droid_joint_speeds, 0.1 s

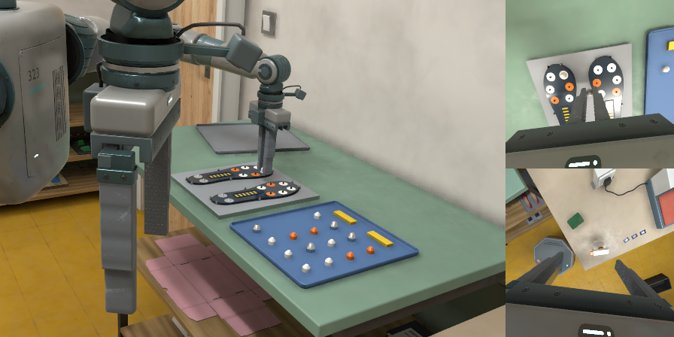R joints 4 125 3 122 -56 78 -152, 393 -455 321, 0 0 -100, 0 -100 0, 128. L joints 70 77 -76 109 -96 86 -114, 498 501 62, 0 0 -100, 57 -82 0, 15. Torso joints 721. Base. Camera 503 -921 595, -2 93 -36, 100 5 7

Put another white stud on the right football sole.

[0.00, 0.00, 0.00, 0.00, 0.00, 0.00, 0.00, 0.00, -0.10, 0.22, 0.03, -0.38, 0.08, -0.12, -0.60, 1.00, 0.000, 0.000, 0.000, 0.00]
